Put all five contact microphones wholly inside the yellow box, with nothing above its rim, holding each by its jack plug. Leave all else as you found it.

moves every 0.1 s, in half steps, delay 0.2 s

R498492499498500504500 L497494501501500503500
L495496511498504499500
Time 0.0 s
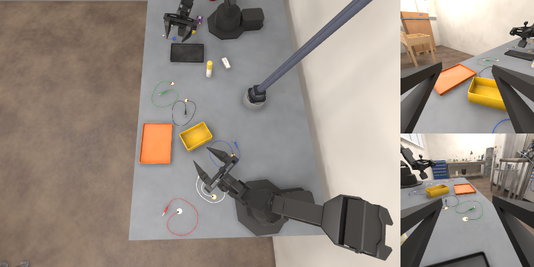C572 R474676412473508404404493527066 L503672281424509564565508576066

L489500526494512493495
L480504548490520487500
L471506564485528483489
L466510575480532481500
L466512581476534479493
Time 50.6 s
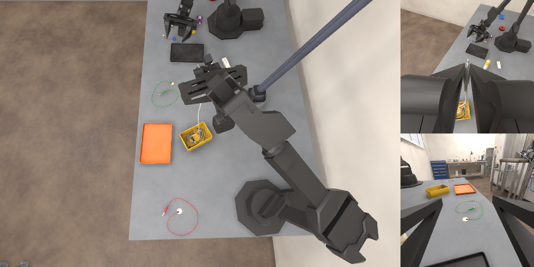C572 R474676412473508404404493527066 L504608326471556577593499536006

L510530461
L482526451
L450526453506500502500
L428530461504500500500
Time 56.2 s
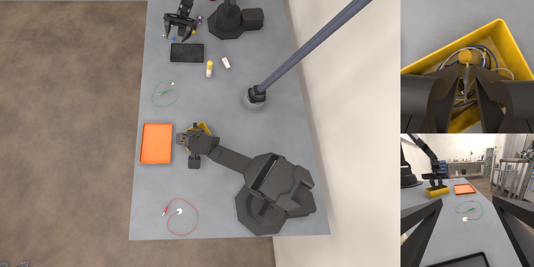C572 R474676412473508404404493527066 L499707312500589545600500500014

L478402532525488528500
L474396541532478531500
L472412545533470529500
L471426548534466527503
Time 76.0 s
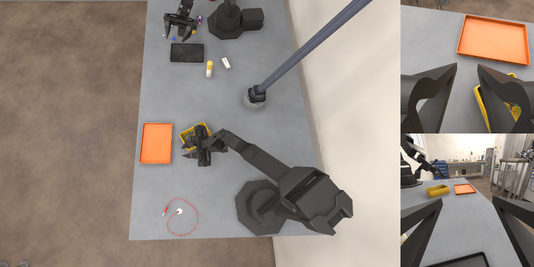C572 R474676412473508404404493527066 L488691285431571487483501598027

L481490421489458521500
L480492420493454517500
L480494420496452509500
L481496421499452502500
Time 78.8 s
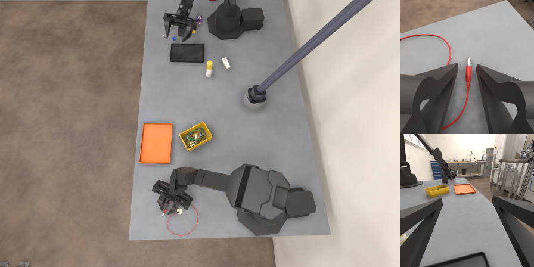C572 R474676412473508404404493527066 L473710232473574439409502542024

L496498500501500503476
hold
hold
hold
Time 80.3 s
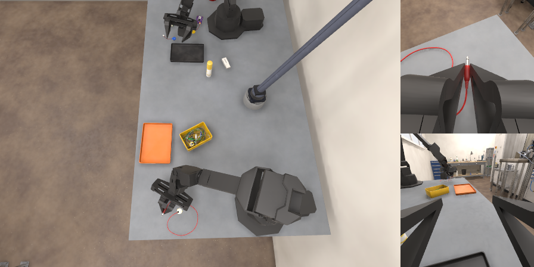C572 R474676412473508404404493527066 L473699232470574439412502547006

L513336505484532522500
L515334506486530522500
L517330507489530521500
L520330509492532518500
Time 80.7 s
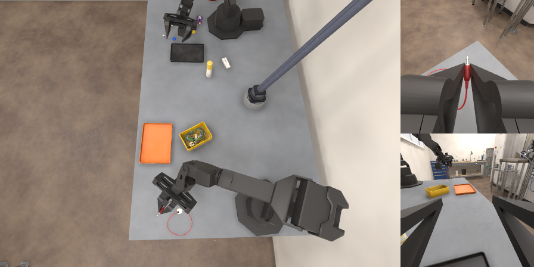C572 R474676412473508404404493527066 L474677234455566441421501562006

L520330509497532516500
L520334509503532514500
L521338507503530512500
L522338505506532511500
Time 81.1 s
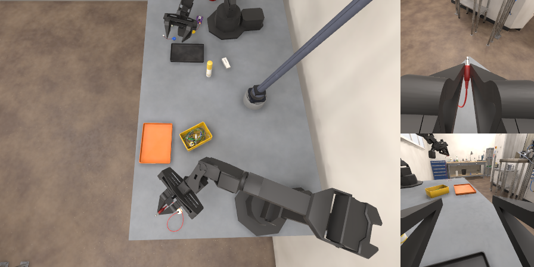C572 R474676412473508404404493527066 L476655235442561446433502575006

L523338503504532510500
L521336502506534511500
L516338504504534510500
L508344508503536508500
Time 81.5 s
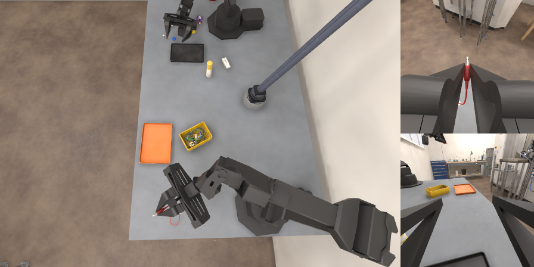C572 R474676412473508404404493527066 L479634236432561459448501586006

L498354514502534505500
L498364536503534503500
L497380558503530503500
L499396575502530501500
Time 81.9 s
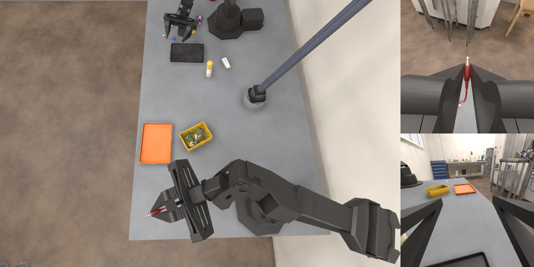C572 R474676412473508404404493527066 L479613238425560473466500594006

L501408585501530503500
L503428586501530503500
L504448588501530503500
L508466594501532503500
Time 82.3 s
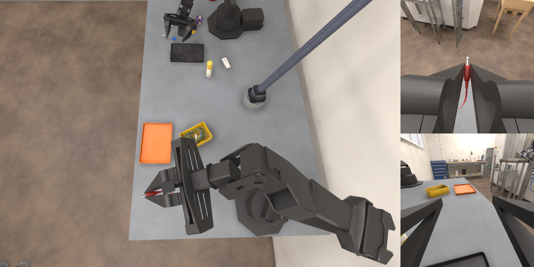C572 R474676412473508404404493527066 L479598249422560485481499598006

L510478604501536503500
L515484624501540503500
L517488640500546504500
L516492648502548505500
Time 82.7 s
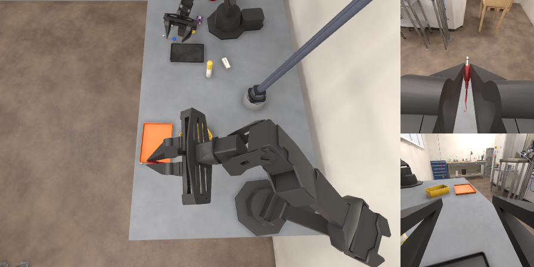C572 R474676412473508404404493527066 L480594263420560499498499600006

L514492643502546505500
L513490625503540503500
L512488605503534503500
L511486592503532503500
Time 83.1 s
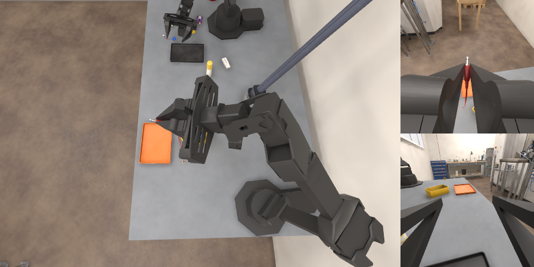C572 R474676412473508404404493527066 L483594284422560518522499598006

L512484585503530503500
L510484585503530503500
L511484581503528503500
L509486567503522503500
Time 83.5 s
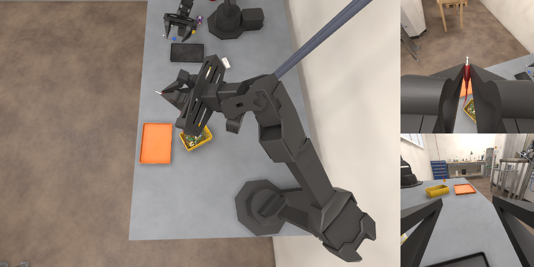C572 R474676412473508404404493527066 L484594298426560531538499593006

L508486549503516503500
hold
hold
hold
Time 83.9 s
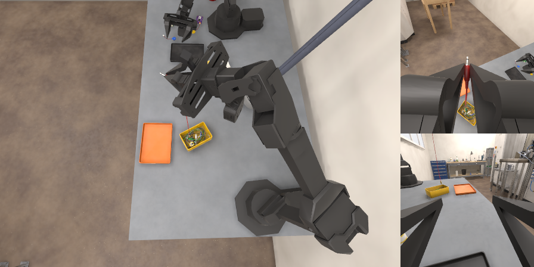C572 R474676412473508404404493527066 L486593308430560539548499588006

hold
hold
hold
hold
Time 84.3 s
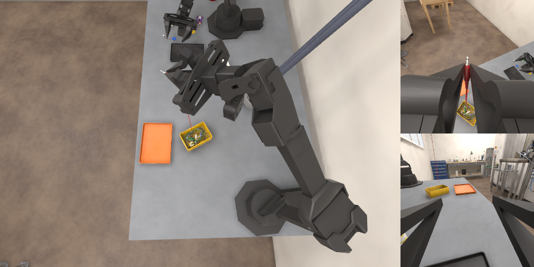C572 R474676412473508404404493527066 L486593309430560540548499587006

hold
hold
hold
hold
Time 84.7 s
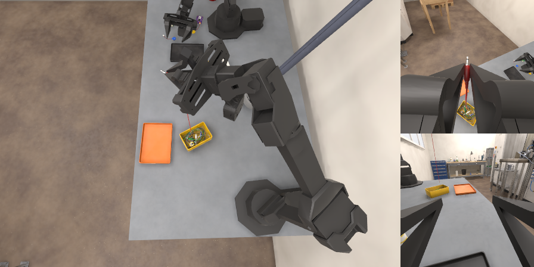C572 R474676412473508404404493527066 L486593309430559540549499587006

hold
hold
hold
hold
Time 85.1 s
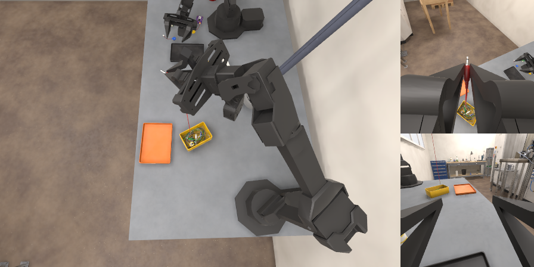C572 R474676412473508404404493527066 L486593309430559540549499587006

hold
hold
hold
hold
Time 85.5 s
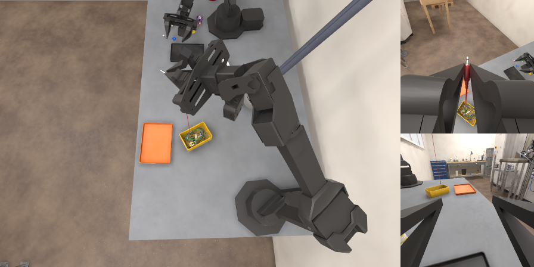C572 R474676412473508404404493527066 L486593309430559540549499587006

hold
hold
hold
hold
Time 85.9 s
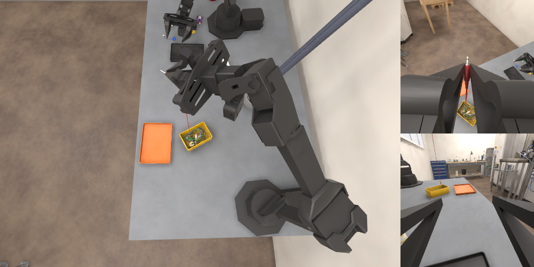C572 R474676412473508404404493527066 L486593309430559540549499587006

hold
L501488503
hold
L500496504
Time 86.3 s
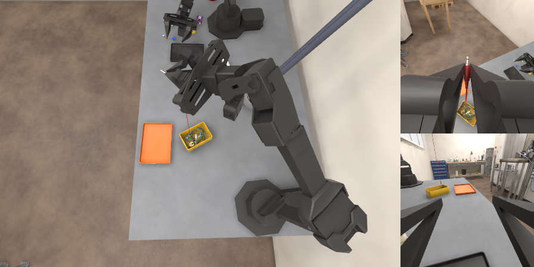C572 R474676412473508404404493527066 L486593309430559540549499587006

L497508507501500503500
L506516507
L522518505503498503500
L544526510505500504500
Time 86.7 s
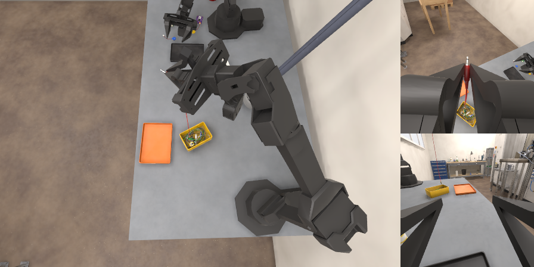C572 R474676412473508404404493527066 L485594310430559540549499587006

L563536516507502505500
L580544527504506502500
L589550542500508496500
L590546544498512495500
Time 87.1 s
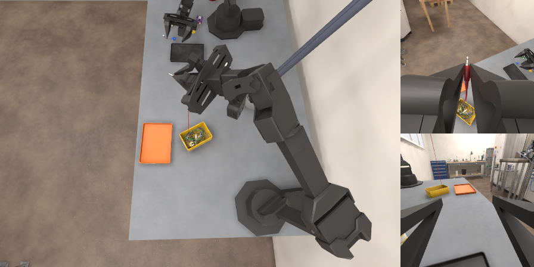C572 R474676412473508404404493527066 L490603313430560539548499588006

L583536539500514496500
L562532518
L535532489507506505500
L508528466509500510500
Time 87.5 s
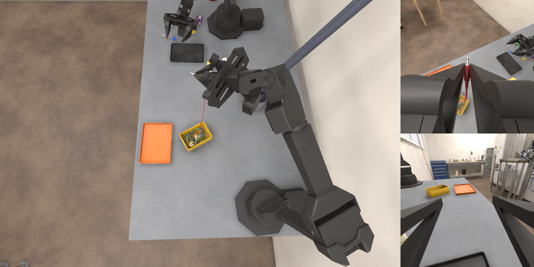C572 R474676412473508404404493527066 L502613321436565541553499585006

L485524453512494514500
L463522454510488513500
L446528462507486509500
L436534466504486506500
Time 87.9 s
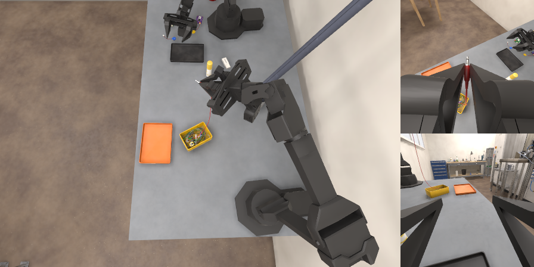C572 R474676412473508404404493527066 L503621319434563542553499585006

L429538463503486503500
L421548456503486503500
L415560449502484501500
L413570444501484503500
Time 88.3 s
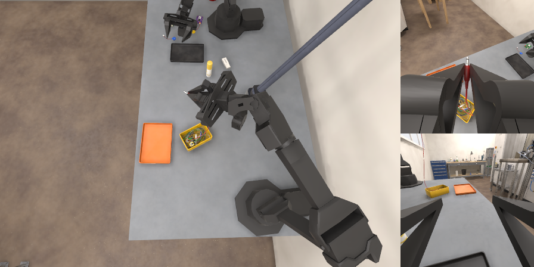C572 R474676412473508404404493527066 L494627314430560538547499589006

L412576441501482503500
L420580447501482503500
L434582455499482502500
L460576472499486502500
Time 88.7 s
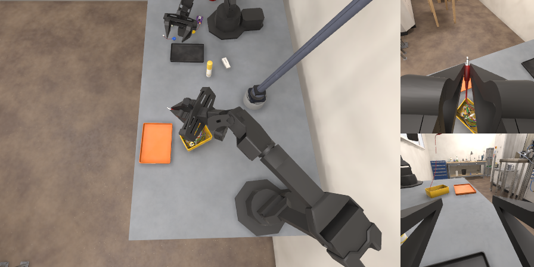C572 R474676412473508404404493527066 L481638306426559532539499592006

L490566492
L526548511
L556532526502500505500
L574534540500502504500
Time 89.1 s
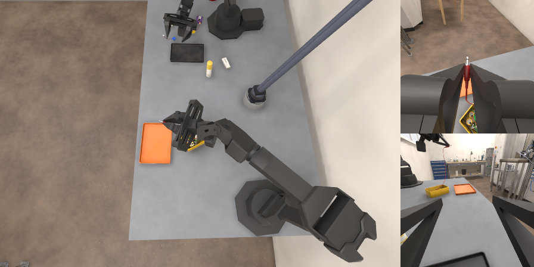C572 R474676412473508404404493527066 L475650301424559526531498595006

L582544552497500503500
L579544559496500500500
L574542566495500496500
L566546560495500491500
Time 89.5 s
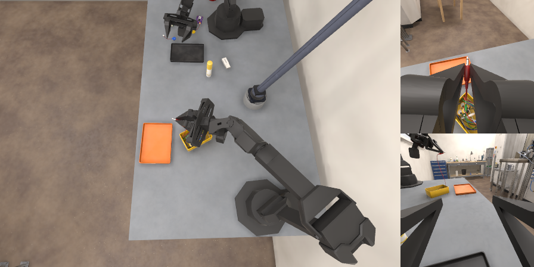C572 R474676412473508404404493527066 L486657307424559525530498595006

L558546548494498489500
L545546532497496488500
L532548518496496490500
L514550504498496490500
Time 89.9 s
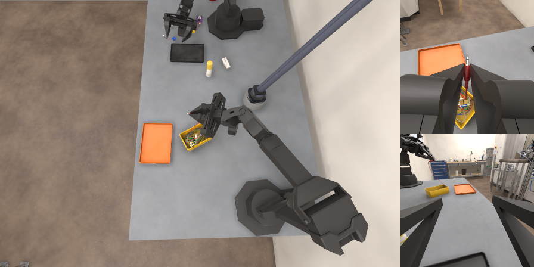C572 R474676412473508404404493527066 L496666315427564522529500596006

L497552492496496490500
L482552492497496488500
L466550499498496488500
L460554503497496486500
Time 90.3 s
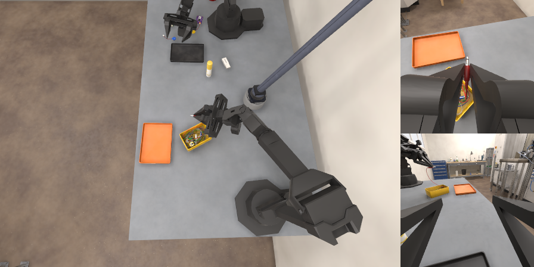C572 R474676412473508404404493527066 L498673316430569519527500596006

L459556504498496484500
L466562499499496482500
L478572486497496481500
L488566467499496482500
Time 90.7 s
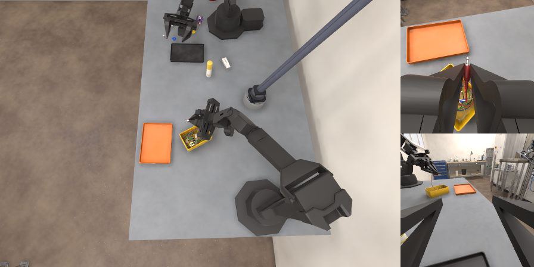C572 R474676412473508404404493527066 L493683315436575516525501597006

L495550446500498485500
L500556444500498485500
L501576457496498483500
L503578477497498486500
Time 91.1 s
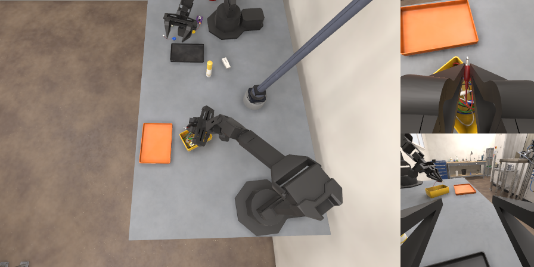C572 R474676412473508404404493527066 L492693310443581513523500597006

L503572488496500490500
L502548494
L501524498499500497500
hold
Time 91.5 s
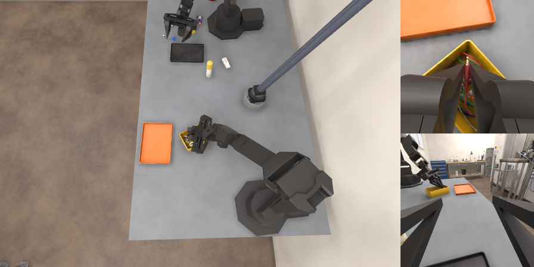C572 R474676412473508404404493527066 L492704306449585511522500598006

hold
hold
L498500499500500500500
hold
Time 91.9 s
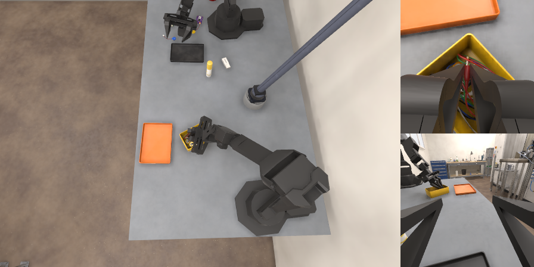C572 R474676412473508404404493527066 L492706306450586511522501597006

hold
hold
L497498501
hold
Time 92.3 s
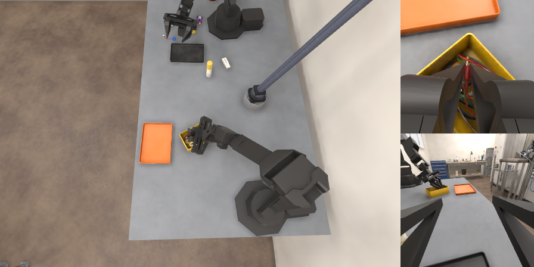C572 R474676412473508404404493527066 L492707306450586511522501597006

hold
L497498501
hold
hold
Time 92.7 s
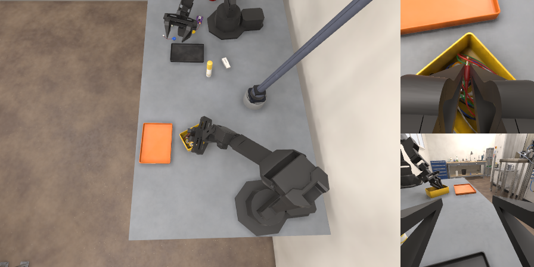C572 R474676412473508404404493527066 L492707306450586511522501597006

hold
hold
hold
hold
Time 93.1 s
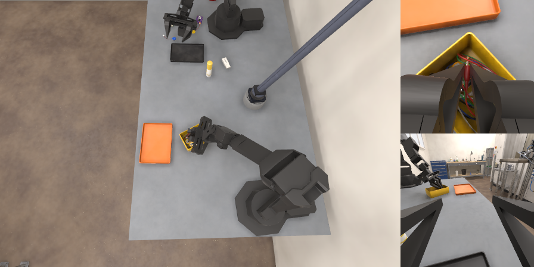C572 R474676412473508404404493527066 L492707306450586511522501597006

hold
hold
L497498501500500500510
L497496501500500500508
hold
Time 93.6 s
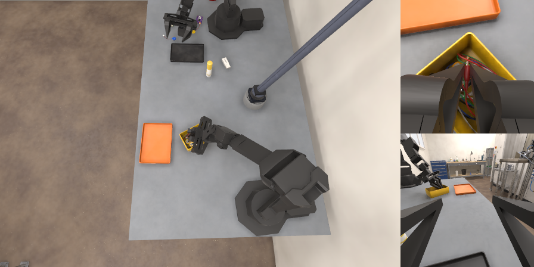C572 R474676412473508404404493527066 L492707306450586511522501597006

hold
hold
hold
L498458506510502508500
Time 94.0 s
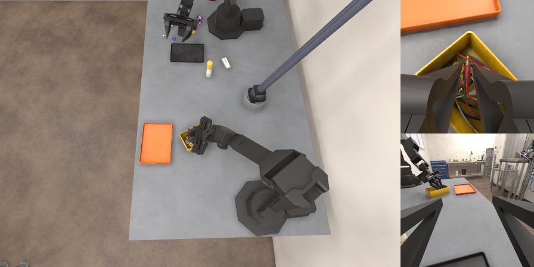C572 R474676412473508404404493527066 L493707306450586511523501597014

L501420507515504515504
L511378505519510521500
L519350501520518526527
L525342491515524526500
L530344485514526528538
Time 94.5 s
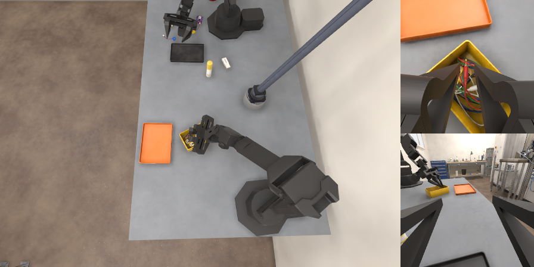C572 R474676412473508404404493527066 L493698306446583516525498597023

L537344479514526528500
L542346477516526529500
L548350473516526529500
L552356470516526529500
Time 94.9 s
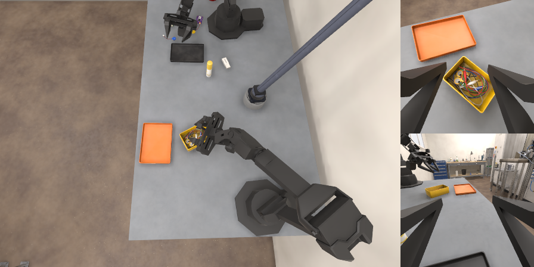C572 R474676412473508404404493527066 L498677304439574528539497592059

L554374469514524528500
L553396472514522523500
L540428478510516517500
L525456487
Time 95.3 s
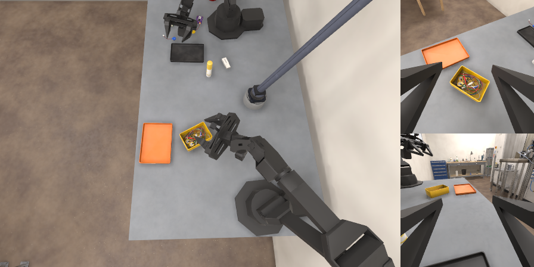C572 R474676412473508404404493527066 L505658300435564541552498585065

hold
hold
hold
hold
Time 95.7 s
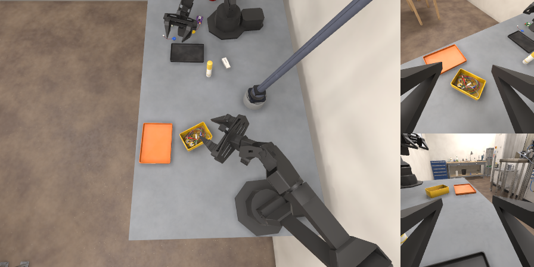C572 R474676412473508404404493527066 L509652298434559546556499583065

hold
hold
hold
hold
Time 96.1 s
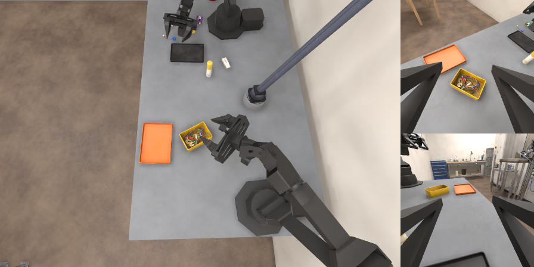C572 R474676412473508404404493527066 L509652298434559546556499583065

hold
hold
hold
hold
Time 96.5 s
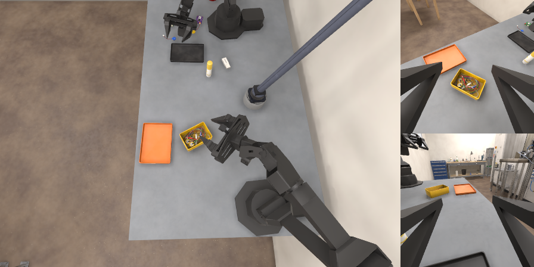C572 R474676412473508404404493527066 L509652298434559546556499583065

done
